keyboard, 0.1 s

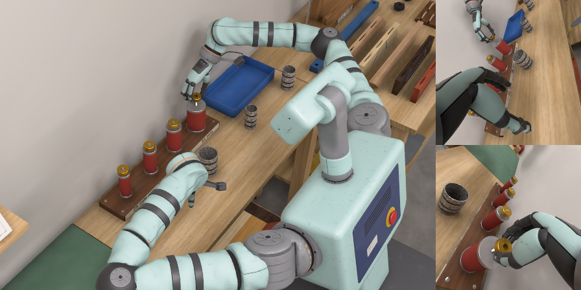R -29 1202 1338, -3 100 1, -76 -2 -65, 26, tips 13 20 104, 18 58 105, 4 59 105. L -36 1188 977, 0 100 0, 10 0 -100, 69, tips 12 2 104, 18 -80 106, 3 -80 106. Base. Camera 1350, 2 72 69, 100 -3 0

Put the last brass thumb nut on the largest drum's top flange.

R> f3 x15
